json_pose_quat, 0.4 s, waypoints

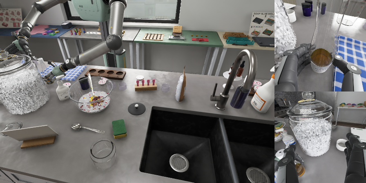R 608 -244 1143, 74 60 -31, 64 -77 2, 126, tips 0 -76 145, 23 74 146, 0 74 147, -23 74 147. L 539 -139 957, 43 -77 -47, -87 -50 2, 42, tips 0 32 145, 23 -21 146, 0 -27 146, -23 -30 145. Base. Camera 1113 936 1597, -69 -38 -62, -47 88 -3
{"right": {"position": [0.608, -0.244, 1.143], "rotation": [0.191, -0.759, -0.279, -0.557], "gripper": 0.126, "thumb": [0.000, -0.076, 0.145], "index": [0.023, 0.074, 0.146], "middle": [0.000, 0.074, 0.147], "ring": [-0.023, 0.074, 0.147]}, "left": {"position": [0.539, -0.139, 0.957], "rotation": [0.265, 0.744, -0.424, 0.443], "gripper": 0.042, "thumb": [0.000, 0.032, 0.145], "index": [0.023, -0.021, 0.146], "middle": [0.000, -0.027, 0.146], "ring": [-0.023, -0.030, 0.145]}, "base": [0.000, 0.000, 0.000]}

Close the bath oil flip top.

{"right": {"position": [0.614, -0.210, 1.130], "rotation": [0.193, -0.761, -0.276, -0.554], "index": [0.023, 0.074, 0.147]}, "left": {"position": [0.539, -0.138, 0.955], "rotation": [0.266, 0.745, -0.423, 0.442], "gripper": 0.027, "thumb": [0.000, 0.002, 0.134], "index": [0.023, -0.011, 0.143], "middle": [0.000, -0.009, 0.140], "ring": [-0.023, -0.013, 0.141]}}
